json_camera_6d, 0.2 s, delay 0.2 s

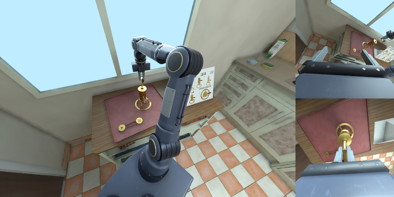R -43 -143 693, 0 66 75, 97 -17 15, 14. L -438 175 155, -11 -13 99, 82 -56 2, 110. Base. Head -47 49. Camera 732, 0 -65 -76
{"right": {"position": [-0.043, -0.143, 0.693], "rotation": [-0.225, -0.734, 0.641, 0.974, -0.168, 0.149], "gripper": 0.014}, "left": {"position": [-0.438, 0.175, 0.155], "rotation": [-0.554, -0.816, -0.165, 0.825, -0.565, 0.020], "gripper": 0.110}, "base": [0.000, 0.000, 0.000], "head": [-0.822, 0.856]}

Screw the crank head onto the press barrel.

{"right": {"position": [-0.043, -0.140, 0.696], "rotation": [-0.224, -0.733, 0.642, 0.974, -0.169, 0.148], "gripper": 0.000}, "left": {"position": [-0.439, 0.175, 0.155], "rotation": [-0.554, -0.816, -0.166, 0.825, -0.565, 0.019], "gripper": 0.110}, "base": [0.000, 0.000, 0.000], "head": [-0.821, 0.856]}
